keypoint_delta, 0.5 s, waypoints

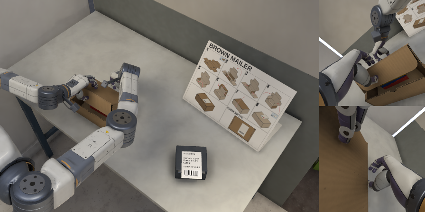R -181 1153 999, 0 100 0, -51 0 86, 34, tips 15 22 124, 24 72 126, 6 71 125, -10 40 66, -22 39 59. L -283 1062 910, 25 90 36, -51 44 -74, 40, tips 15 -19 123, 23 -73 125, 6 -75 124, -10 -41 62, -21 -40 56. Base. Camera 1219, 0 79 62, 100 0 0

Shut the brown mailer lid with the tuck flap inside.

R500500500503501496498501504t503498501i500501500r500500500l500500500 L499504498504496508499498500t501498501i500499500m500500500r500500499l500500501
